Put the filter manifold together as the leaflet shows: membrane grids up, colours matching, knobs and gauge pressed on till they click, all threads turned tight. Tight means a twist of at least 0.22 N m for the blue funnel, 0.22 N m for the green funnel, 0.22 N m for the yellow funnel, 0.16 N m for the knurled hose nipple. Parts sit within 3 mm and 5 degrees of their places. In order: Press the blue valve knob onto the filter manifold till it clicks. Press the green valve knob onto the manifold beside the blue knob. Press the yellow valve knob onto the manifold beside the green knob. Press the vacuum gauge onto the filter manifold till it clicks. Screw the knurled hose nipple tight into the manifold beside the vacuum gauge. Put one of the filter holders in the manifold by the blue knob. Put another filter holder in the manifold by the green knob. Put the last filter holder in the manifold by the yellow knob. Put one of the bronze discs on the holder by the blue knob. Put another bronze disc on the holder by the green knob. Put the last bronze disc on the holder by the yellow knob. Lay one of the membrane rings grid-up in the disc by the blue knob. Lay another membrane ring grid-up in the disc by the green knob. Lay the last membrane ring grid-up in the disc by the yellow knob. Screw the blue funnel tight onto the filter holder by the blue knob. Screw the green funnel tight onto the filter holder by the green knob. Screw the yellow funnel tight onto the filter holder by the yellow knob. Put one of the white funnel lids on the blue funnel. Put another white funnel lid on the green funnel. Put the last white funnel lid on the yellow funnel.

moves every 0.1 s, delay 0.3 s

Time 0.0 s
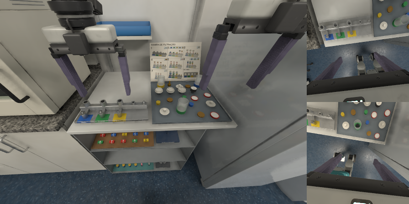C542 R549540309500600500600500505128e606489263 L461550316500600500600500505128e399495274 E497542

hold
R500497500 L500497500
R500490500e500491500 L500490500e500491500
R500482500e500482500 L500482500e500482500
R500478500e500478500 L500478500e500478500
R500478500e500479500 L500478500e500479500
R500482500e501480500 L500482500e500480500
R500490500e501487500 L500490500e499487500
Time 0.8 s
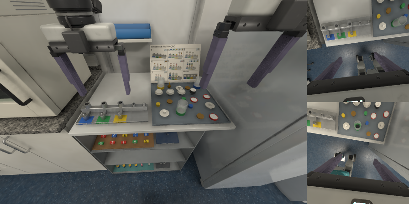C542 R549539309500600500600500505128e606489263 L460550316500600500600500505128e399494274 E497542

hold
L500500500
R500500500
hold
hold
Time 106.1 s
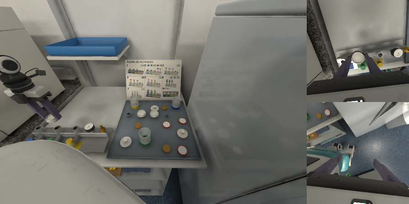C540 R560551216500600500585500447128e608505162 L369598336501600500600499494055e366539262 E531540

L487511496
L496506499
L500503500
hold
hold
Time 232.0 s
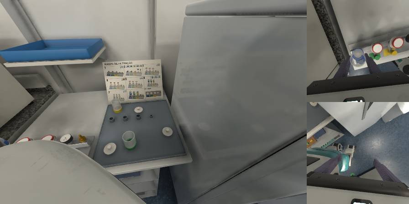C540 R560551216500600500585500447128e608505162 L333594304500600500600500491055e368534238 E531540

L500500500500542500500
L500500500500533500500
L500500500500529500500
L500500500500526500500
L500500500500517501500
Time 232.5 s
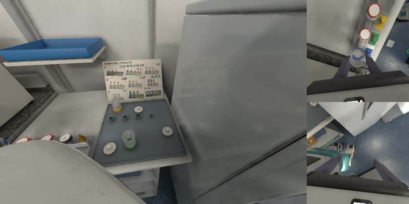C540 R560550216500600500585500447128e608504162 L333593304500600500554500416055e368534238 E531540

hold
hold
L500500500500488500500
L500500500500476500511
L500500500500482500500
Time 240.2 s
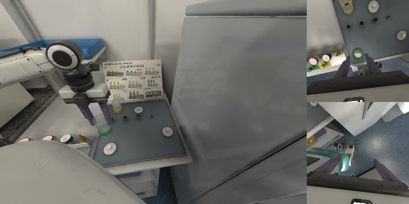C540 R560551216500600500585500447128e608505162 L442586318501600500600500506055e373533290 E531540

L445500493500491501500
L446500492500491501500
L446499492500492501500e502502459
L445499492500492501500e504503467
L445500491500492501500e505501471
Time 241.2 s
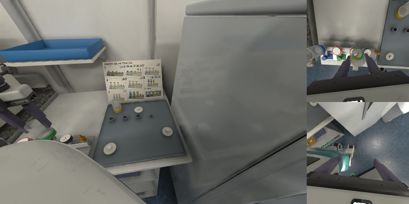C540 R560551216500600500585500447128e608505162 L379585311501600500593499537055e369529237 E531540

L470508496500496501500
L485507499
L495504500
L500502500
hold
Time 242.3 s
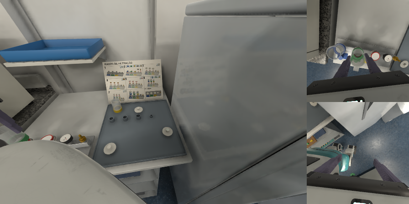C540 R560551216500600500585500447128e608505162 L356588308500600500588500547055e369530234 E531540

L500507500
L500507500
L500507499
hold
L500502500
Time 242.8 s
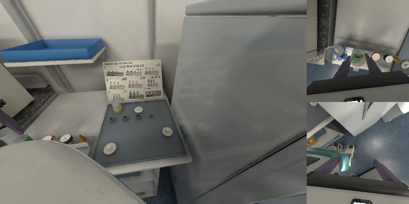C540 R560551216500600500585500447128e608505162 L357592308500600500588500547055e369531234 E531540

hold
hold
L500502500500523500500
L500502500500546500500e499506502
L500502500500554500500
L500502500500555500500
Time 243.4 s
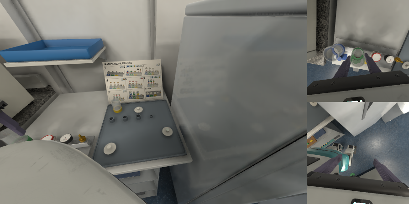C540 R560551216500600500585500447128e608505162 L356593307500600500590500544055e369531234 E531540

L500502500500555500500e499507502
L500502500500555500500
L500501500500555500500
L500501500500555500500
L500501500500556500500e500503500
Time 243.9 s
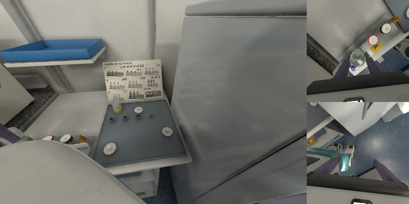C540 R560552216500600500585500447128e608505162 L356593307500600500579500439055e369535234 E531540

L501501500500555499500
L501501501500554500500
L501501500500555500500e499506503
L501501500500555499500
L500501500500554499500
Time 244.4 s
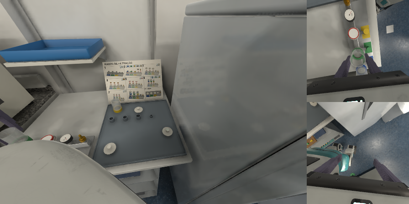C540 R560551216500600500585500447128e608505162 L356593307500600500498500400055e369535234 E531540

L501501500500554500500
L501500500500551500500e500503500
L500500500499532499500
L500500500499512499500
L501500500500502500500
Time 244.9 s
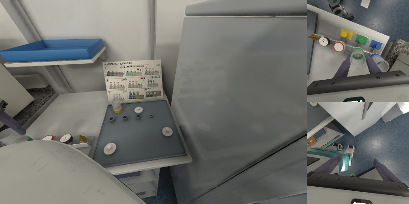C540 R560551216500600500585500447128e608505162 L356593308499600500414500449055e369536234 E531540

hold
hold
L500500500500500499510
hold
hold
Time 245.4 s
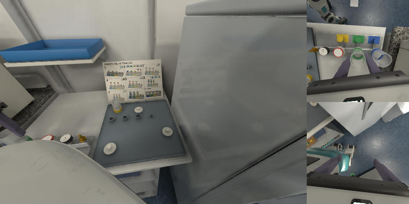C540 R560551216500600500585500447128e608505162 L356593308500600500406500467055e369537234 E531540

hold
L500500500500496500500
L500500500500478500500
L500500500499459500500
L500500500499450500500e500498500
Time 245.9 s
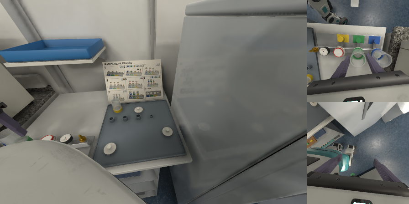C540 R560551216500600500585500447128e608505162 L356593308500600500407500464065e369537234 E531540

L500500500500449501500
L500500500500449501500e500499500
L500500500500449500500
L500500500500449500500
L500500500500448500500e500499500
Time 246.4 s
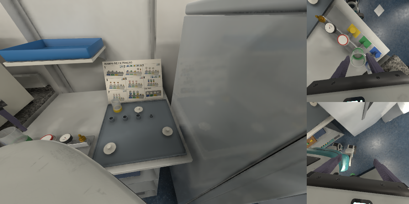C540 R560551216500600500585500447128e608504162 L356593308500600500468500405065e369535234 E531540

L500500500500448500500
L500500500500449500500
L500500500500449500500
L500500500500448500500e500500500
L500500500500448500500
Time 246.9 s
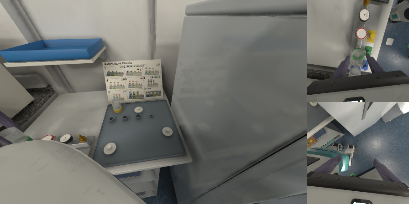C540 R560551216500600500585500447128e608505162 L356593308500600500552500415065e369535234 E531540

L500500500500449500500
L500500500500449500500
L500500500500449500500e500497501
L500500499500449500500
L500500500500448500500
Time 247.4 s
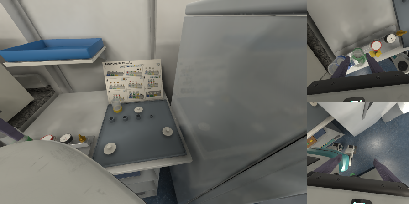C540 R560551216500600500585500447128e608504162 L356593308500600500600500504065e369532234 E531540

L500500500500448500500e500497501
L500500500500449500500
L500500500500449500500
L500500500500448500500
L500499500500448500500e501496498
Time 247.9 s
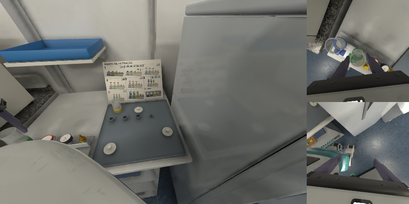C540 R560551216500600500585500447128e608505162 L356593308500600500553500585065e369530234 E531540

L500499500500449500500
L500500500500449500500
L500500500500449500500e501495499
L500500500500449500500
L500500500501448500500
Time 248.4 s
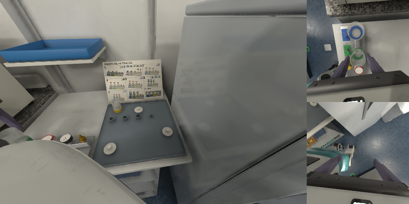C540 R560551216500600500585500447128e608505162 L356593308500600499469500595065e370528234 E531540

L500500500501448500500e501495500
L500500500500452500500
L500500500500470500500
L500500500
hold
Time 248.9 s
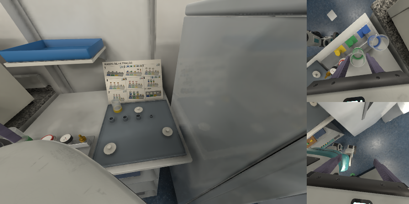C540 R560551216500600500585500447128e608505162 L356593308500600500404500528065e370524234 E531540

L500500500500501500460
L500500500500500500460
L500500500500500500460
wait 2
L500500500500500500490
L500500500500504500490
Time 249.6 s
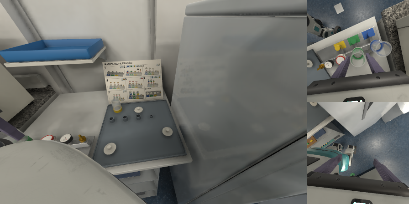C540 R560551216500600500585500447128e608505162 L356593308500600500401500511065e371523234 E531540

L500500500500522500490
L500500500500541500500e498509501
L500500500500549500500
L500500500500551500500
L500500500500551500500
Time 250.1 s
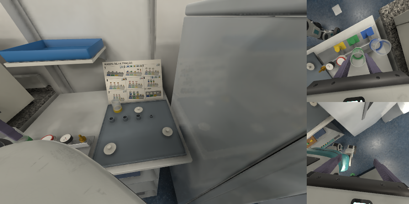C540 R560551216500600500585500447128e608505161 L356593308500600500406500533054e370525234 E531540

L500500500500551500500e499507500
L500500500500552500500
L500500500500552500500
L500500500500551500500
L500500500500551500500e499508500
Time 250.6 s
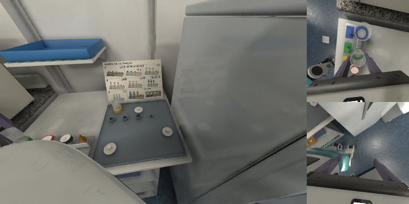C540 R560551216500600500585500447128e608505162 L356593308500600500464500593054e370528234 E531540

L500500501500552500500
L500500501500552500500
L500500500500551500500
L500500500500551500500e500505499
L500500500500552500500
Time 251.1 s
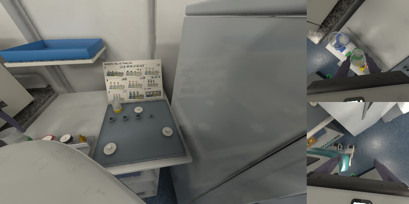C540 R560551216500600500585500447128e608505162 L356593308500600500565500576054e369531234 E531540

L500500501500552500500
L500500501500551500500
L500500501500551500500e499506501
L500500500500551499500
L500500500500552499500
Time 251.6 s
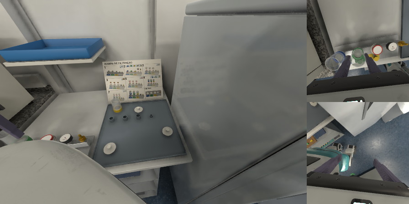C540 R560550216500600500585500447128e608504162 L356592308500600500600500499054e369532234 E531540

L501500500500552500500
L501500500500551500500e500505499
L501500500500551499500
L500500500500552499500
L501500500500552500500
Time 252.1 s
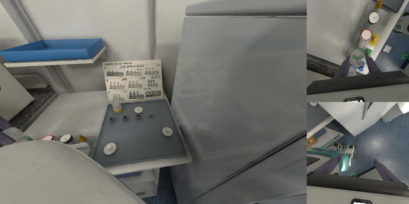C540 R560551216500600500585500447128e608505162 L356593308500600500556500417054e369534234 E531540

L501500500500551500500e500504499
L500500500500551499500
L500500500500552499500
L500500500500552500500e500503500
L501500500500548500500
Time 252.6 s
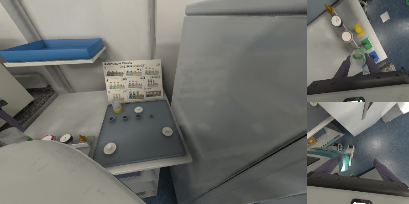C540 R560551216500600500585500447128e608505162 L356593308499600500464500407054e369536234 E531540

L500500500500530500500
hold
hold
hold
L500500500500500500511
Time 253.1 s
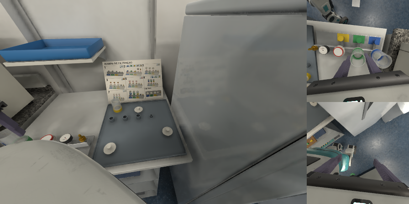C540 R560550216500600500585500447128e608504162 L356593308500600500406500466054e369536234 E531540

hold
hold
hold
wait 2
L500500500500488500500
L500500500500468500500e500499500
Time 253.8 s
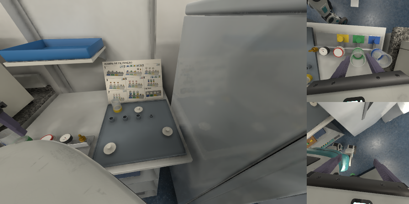C540 R560550216500600500585500447128e608504162 L356593308500600500406500466065e369536234 E531540

L500500500500454500500
L500500500500449500500e500501499
L500500500500448500500
L500500500500449500500
L500500500500449500500
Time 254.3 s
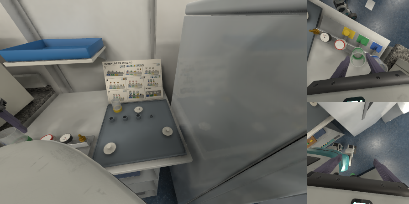C540 R560550216500600500585500447128e608504162 L356593308500600500434500425065e369536234 E531540

L500500500500448500500e500499500
L500500500500448500500
L500500500500449500500
L500500500500449500500
L500500500500449500500e500499500
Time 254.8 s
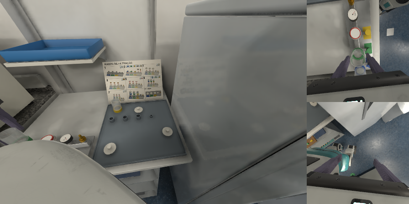C540 R560551216500600500585500447128e608505162 L356593308500600500526500403065e369535234 E531540

L500500500500449500500
L500500500500448500500
L500500500500448500500e500497501
L500500500500449500500
L500500500500449500500
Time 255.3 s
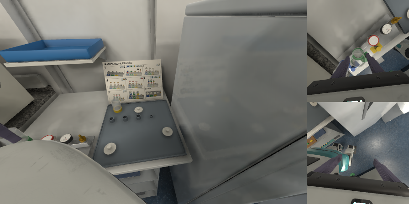C540 R560551216500600500585500447128e608505162 L356593308500600500597500476065e369533234 E531540

L500500500500448500500e500497501
L501500500500448500500
L500500500500449500500
L500500500500449500500
L500500500501449500500e501497498
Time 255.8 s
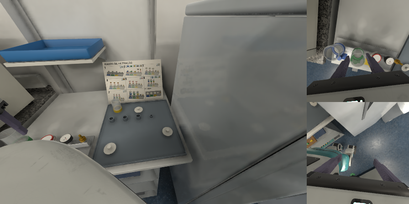C540 R560551216500600500585500447128e608505162 L356593308499600500574501567065e369531234 E531540

L500500500501449500500
L500500500500448500500
L500500500500448500500e500497501
L500500500500449500500
L500500500501449500500
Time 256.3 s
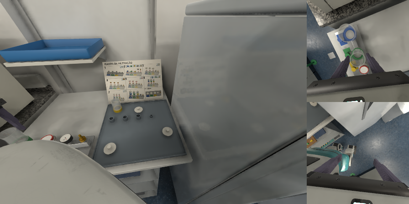C540 R560551216500600500585500447128e608505162 L356593308500600500497500600065e370529234 E531540

L500500500501449500500
L500500500500449500500e501495500
L500500500500448500500
L500500500500460500500
L500499500500481500500
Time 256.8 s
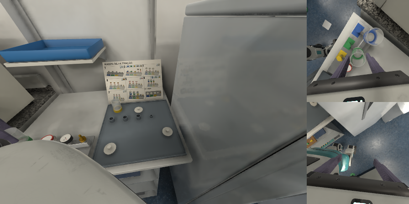C540 R560551216500600500585500447128e608505162 L356593308500600500411500546065e370525234 E531540

L500500500
hold
L500500500500500500460
L500500500500500500460
L500500500500500500460
hold
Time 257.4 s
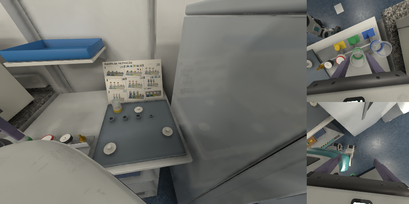C540 R560551216500600500585500447128e608505162 L356593308500600500401500511065e370524234 E531540

L500500500500500500460
L500500500500500500490
L500500500500512500490
L500500500500533500490
L500500500500547500500e498510500
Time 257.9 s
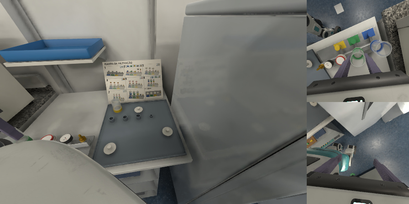C540 R560551216500600500585500447128e608505162 L356593308500600500401500510054e370524234 E531540

L500500500500551500500
L500500500500551500500
L500500500500551500500
L500500500500551500500
L500500500500552500500e499508500
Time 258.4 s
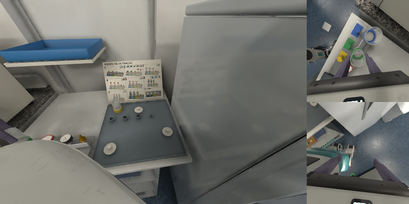C540 R560551216500600500585500447128e608505162 L356593308500600500438500579054e370527234 E531540

L500500500500552500500
L500500500500551499500
L500500500500551499500
L500500501500552500500e499506501
L500500501500552500500
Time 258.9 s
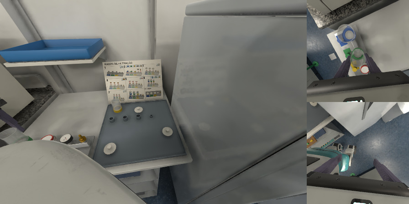C540 R560551216500600500585500447128e608505162 L356593307500600500530500595054e370530234 E531540

L500500500500551500500
L500500500500551500500e500505499
L500500500500551500500
L500500500500552500500
L500500500500552500500
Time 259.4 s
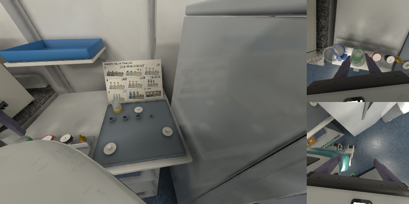C540 R560551216500600500585500447128e608505162 L356593308500600500592500538054e369532234 E531540

L500500500500551500500e499506502
L500500500500551500500
L501500500500552500500
L501500500500552500500
L500500500500551500500e500504500
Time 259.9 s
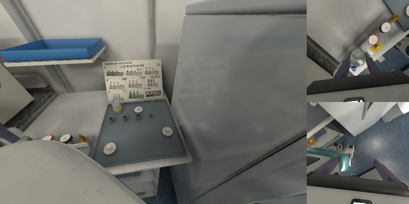C540 R560551216500600500585500447128e608505162 L356593307500600500584500445054e369534234 E531540

L500500500500551499500
L500500500500552500500
L501500500500552500500
L501500500500551500500
L500500500500551500500e499505502
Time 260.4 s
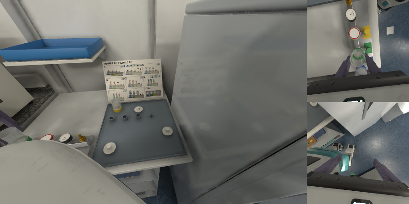C540 R560550216500600500585500447128e608504162 L356592307500600500502500400054e369535234 E531540

L500500500500552500500
L500500500500552500500
L500500500500540500500
L500500500500519500500
hold
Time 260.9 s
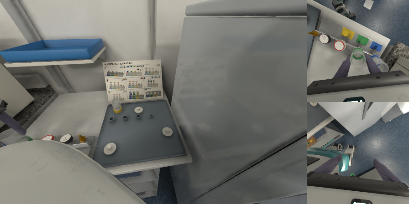C540 R560551216500600500585500447128e608505162 L356594308500600500413500451054e369537234 E531540

hold
L500500500500500500511
hold
hold
hold
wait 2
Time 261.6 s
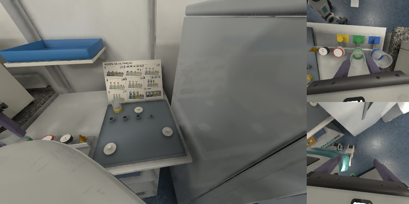C540 R560551216500600500585500447128e608505162 L356594308500600500406500466055e369537234 E531540

L500500500500496500500
L500500500500478500500e500501500
L500500500500459500500
L500500500500450500500e500500500
L500499500500449500500
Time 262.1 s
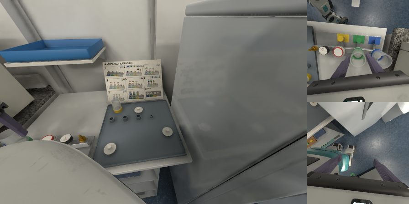C540 R560551216500600500585500447128e608505162 L356594308500600500412500453065e369537234 E531540

L500500500500449500500
L500500500500449500500e500499500
L500500500500448500500
L500500500500448500500
L500500500500449500500e500499500
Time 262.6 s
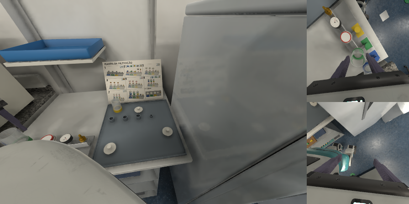C540 R560551216500600500585500447128e608504162 L356593308500600500487500401065e369536234 E531540

L500500500500449500500
L500500500500449500500
L500500500499449500500
L500500500500448500500e500497501
L500500500500448500500
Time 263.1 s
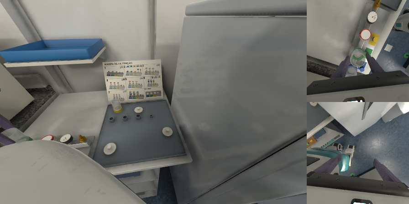C540 R560551216500600500585500447128e608505162 L356594308500600500575500433065e369535234 E531540

L500500500500449500500
L500500500500449500500e500499500
L500500500500449500500
L500500500500449500500
L500500500500448500500
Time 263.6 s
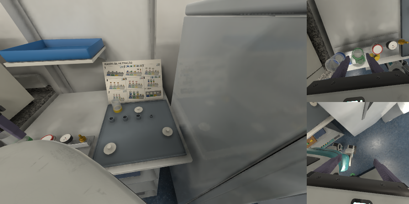C540 R560551216500600500585500447128e608505162 L356593308500600500599500515065e369532234 E531540

L500500500500448500500e500499500
L500500500500449500500
L500500500501449500500
L500500500501448500500
L500500500500448500500
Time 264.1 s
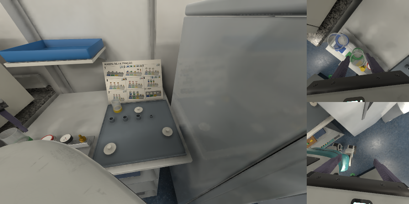C540 R560551216500600500585500447128e608505162 L356594308500600500544501590065e369531234 E531540

L500500500500449500500e500498501
L500500500500449500500
L500500500500449500500
L500500500500449500500
L500500500501448500500
